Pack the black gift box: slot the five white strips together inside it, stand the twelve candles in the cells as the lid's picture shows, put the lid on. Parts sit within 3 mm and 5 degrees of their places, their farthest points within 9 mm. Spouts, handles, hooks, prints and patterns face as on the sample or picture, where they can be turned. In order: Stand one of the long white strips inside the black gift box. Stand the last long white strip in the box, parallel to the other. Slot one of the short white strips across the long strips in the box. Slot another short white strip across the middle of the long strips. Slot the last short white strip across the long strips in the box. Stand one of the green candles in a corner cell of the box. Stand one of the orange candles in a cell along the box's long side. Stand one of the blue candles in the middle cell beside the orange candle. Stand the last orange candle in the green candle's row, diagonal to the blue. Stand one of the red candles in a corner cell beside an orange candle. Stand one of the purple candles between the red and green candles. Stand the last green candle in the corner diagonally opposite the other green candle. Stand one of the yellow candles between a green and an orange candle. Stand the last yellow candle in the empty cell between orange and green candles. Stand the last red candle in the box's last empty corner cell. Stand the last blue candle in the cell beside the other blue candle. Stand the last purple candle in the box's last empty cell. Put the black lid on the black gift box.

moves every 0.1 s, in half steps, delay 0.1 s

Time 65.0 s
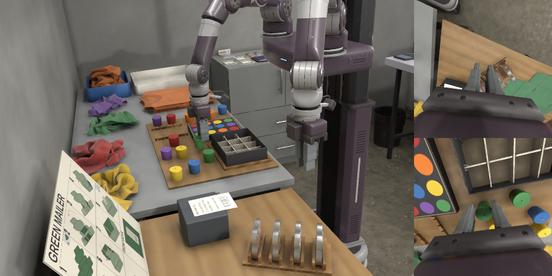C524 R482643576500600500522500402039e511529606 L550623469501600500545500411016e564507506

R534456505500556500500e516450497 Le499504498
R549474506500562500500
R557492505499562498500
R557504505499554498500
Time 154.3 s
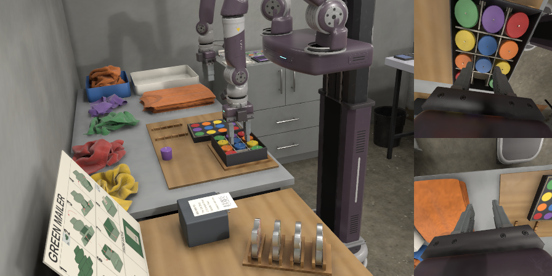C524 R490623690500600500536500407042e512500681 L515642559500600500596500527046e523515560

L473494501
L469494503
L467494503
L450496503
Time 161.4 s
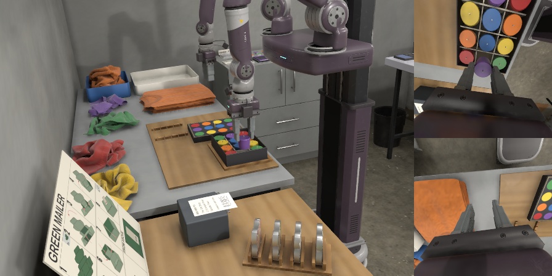C524 R490623690500600500536500407042e512500681 L519637548499600500596501527039e523510549

L502536499501500502500
L502528499
L503518501
L503508501
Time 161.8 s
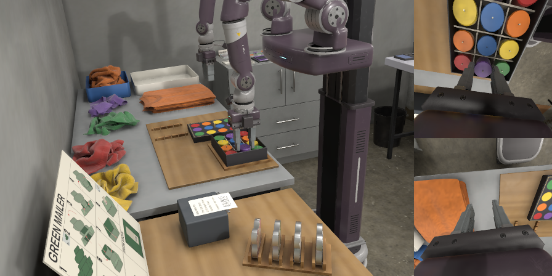C524 R490623690500600500536500407042e512500681 L519645548499600501596501526039e520517548

hold
hold
L502498499500500500510
L502498499500500500507
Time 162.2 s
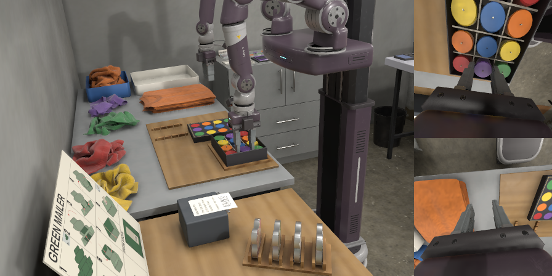C524 R490623690500600500536500407042e512500681 L519646548499600501596501526039e520519548

hold
hold
L502500499
hold
hold
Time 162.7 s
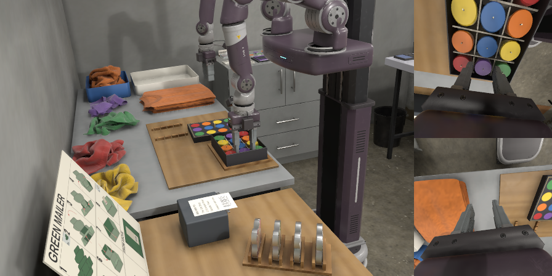C524 R490623690500600500536500407042e512500681 L519646548499600501596501526046e520519548

hold
L502480499
L499464504
L491468535
L480480569
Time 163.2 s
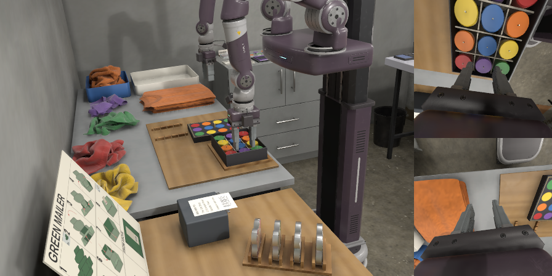C524 R490623690500600500536500407042e512500681 L518642548499600501596501526046e521515549

L468490588
L465496598500502500500
L465498599
L469498598502502499500
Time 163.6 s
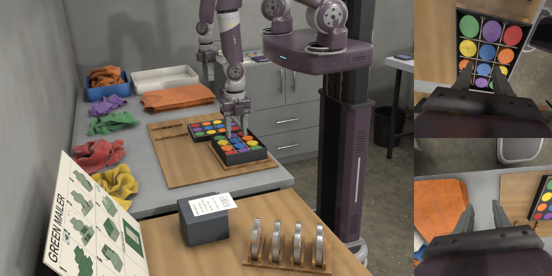C524 R490623690500600500536500407042e512500681 L512640566499600500597501526046e518513566

L469498598502504499500
L467500599
L464498600500504500500
L466498601
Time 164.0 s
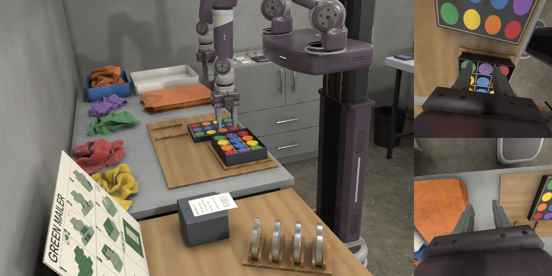C524 R490623690500600500536500407042e512500681 L505640587500600500597500524046e518514584

L466500601502502499500
L467504597502502499500
L473510580
L481512560504502501500
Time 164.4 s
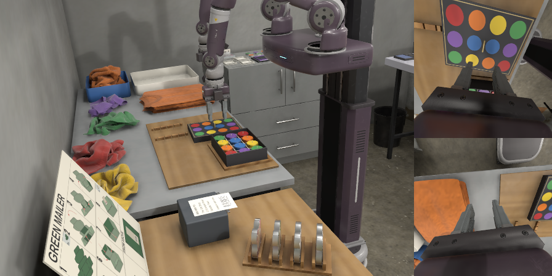C524 R490623690500600500536500407042e512500681 L497640608501600499598500522046e520518599

L491508533
hold
hold
hold
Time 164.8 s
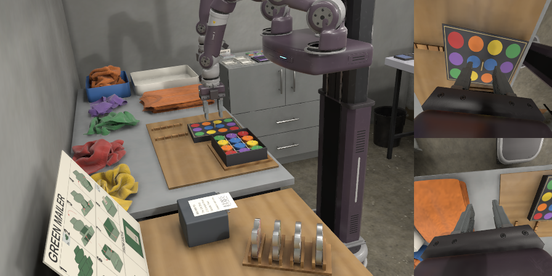C524 R490623690500600500536500407042e512500681 L494642616501600501598499521046e520521603

L502498499
hold
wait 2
L502510495500500500478
L501522491
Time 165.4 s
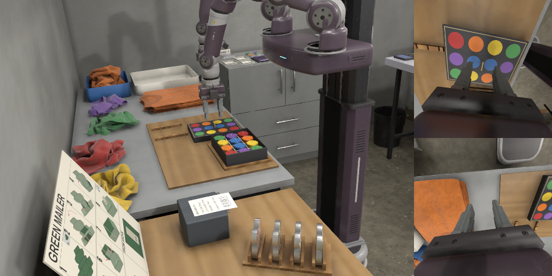C524 R490623690500600500536500407042e512500681 L494642616501600501598499521046e520521603

L502528493
L501528497
L502522499
L502516499
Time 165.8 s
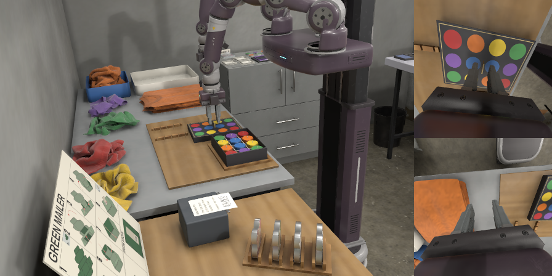C524 R490623690500600500536500407042e512500681 L494648615501600501598499521024e519526603

hold
hold
hold
L502498499500498500476
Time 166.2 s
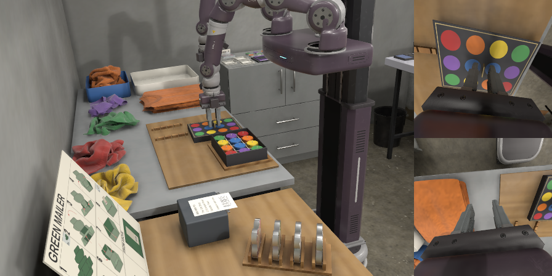C524 R490623690500600500536500407042e512500681 L494650615501600501598499521024e518529603

hold
hold
hold
L504488499
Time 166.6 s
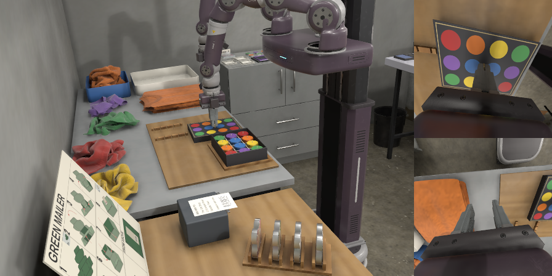C524 R490623690500600500536500407042e512500681 L494650616501600501598499522002e518529603

L504468499498500501500
L503446497498502501500
L502428495500506500500
L511428477500518500500
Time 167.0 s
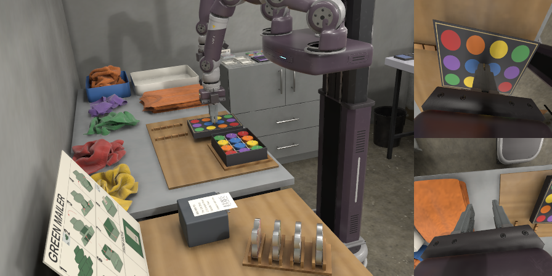C524 R490623690500600500536500407042e512500681 L494644615500600500598500521002e520523603

L522442448498538501500
L528464430497554499500
L531484425499560498500
L529494428499562498500
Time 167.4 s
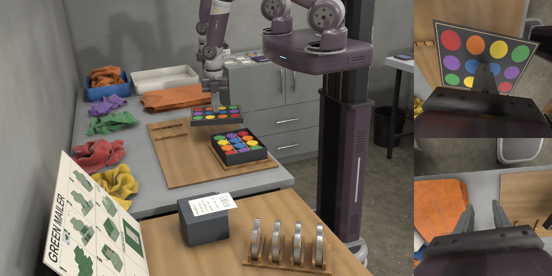C524 R490623690500600500536500407042e512500681 L497632606500600500600500496002e523510596

L527498433497562499500
L528500435498564501500
L528500435500564500500
L528500435500562500500
